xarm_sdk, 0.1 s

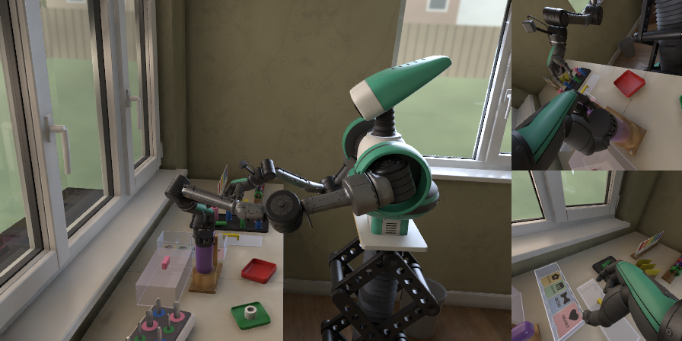R 541 -187 936, 39 32 -86, 63 -78 0, 42, tips 15 8 124, 15 85 125, 6 44 74, -10 40 66, -21 39 59. L 566 92 940, 0 0 -100, 41 91 0, 33, tips 15 -13 125, 16 -78 125, 6 -44 68, -10 -40 61, -21 -39 55. Base. Camera 274 1236 1563, 11 -94 -32, -99 -13 4
right.set_servo_cartesian([541.1, -186.6, 936.2, 179.8, -30.4, 39.0])
right.set_gripper_position(369)
right.move_thumb(15.2, 7.8, 124.2)
right.move_index(15.0, 85.4, 125.2)
right.move_middle(6.0, 43.7, 74.2)
right.move_ring(-10.0, 40.1, 66.3)
right.move_little(-21.1, 39.0, 59.4)
left.set_servo_cartesian([565.9, 91.8, 939.6, 180.0, -0.1, 155.6])
left.set_gripper_position(291)
left.move_thumb(14.9, -13.1, 124.6)
left.move_index(16.4, -78.1, 125.3)
left.move_middle(6.0, -43.7, 68.2)
left.move_ring(-9.7, -39.6, 60.6)
left.move_little(-20.6, -39.2, 54.7)
base.move(0.0, 0.0, 0.0)

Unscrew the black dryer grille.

right.set_gripper_position(368)
right.move_thumb(15.2, 8.1, 124.2)
right.move_index(15.5, 85.7, 125.1)
right.move_middle(5.8, 43.2, 73.9)
right.move_ring(-10.7, 40.3, 66.2)
right.move_little(-20.8, 39.0, 59.2)
left.set_servo_cartesian([565.9, 91.7, 939.1, 180.0, -0.2, 171.1])
left.set_gripper_position(162)
left.move_thumb(18.9, -47.1, 115.6)
left.move_index(19.4, -43.1, 114.3)
left.move_middle(6.0, -43.7, 66.0)
left.move_ring(-9.8, -40.6, 58.2)
left.move_little(-20.7, -39.3, 53.1)
base.move(0.0, -0.1, 0.0)
